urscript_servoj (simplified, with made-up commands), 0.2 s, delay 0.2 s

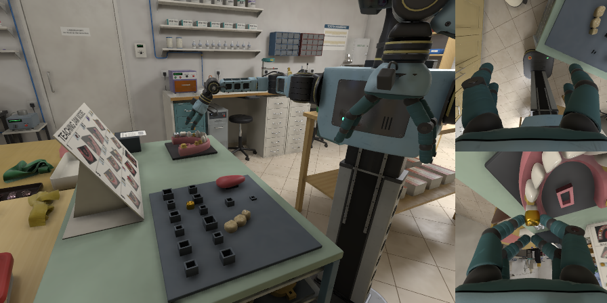R joints 94 133 -94 97 -102 58 107, 214 -747 110, 34 -40 -85, 76 65 0, 19, tips 18 -15 132, 19 20 132, -19 7 129, -19 -9 129. L joints 98 34 -66 106 -75 115 -13, 398 106 280, 0 0 -100, 0 -100 0, 112, tips 19 66 131, 19 -66 131, -19 -66 131, -19 66 131. Torso joints 712. Base. Camera 868 197 418, -64 -67 -37, -72 69 0
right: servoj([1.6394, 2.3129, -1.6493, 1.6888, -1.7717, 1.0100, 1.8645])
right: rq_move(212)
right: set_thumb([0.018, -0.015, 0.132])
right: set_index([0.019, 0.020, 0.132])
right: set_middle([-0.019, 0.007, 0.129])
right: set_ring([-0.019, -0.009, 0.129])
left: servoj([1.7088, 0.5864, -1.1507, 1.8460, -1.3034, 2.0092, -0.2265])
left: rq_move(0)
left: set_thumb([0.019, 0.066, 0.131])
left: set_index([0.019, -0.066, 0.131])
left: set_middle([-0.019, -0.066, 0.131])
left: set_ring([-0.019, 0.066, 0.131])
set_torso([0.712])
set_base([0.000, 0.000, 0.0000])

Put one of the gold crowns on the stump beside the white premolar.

right: servoj([1.6440, 2.3172, -1.7043, 1.6862, -1.7850, 0.9590, 1.8701])
right: rq_move(245)
right: set_thumb([0.018, -0.009, 0.130])
right: set_index([0.019, 0.008, 0.129])
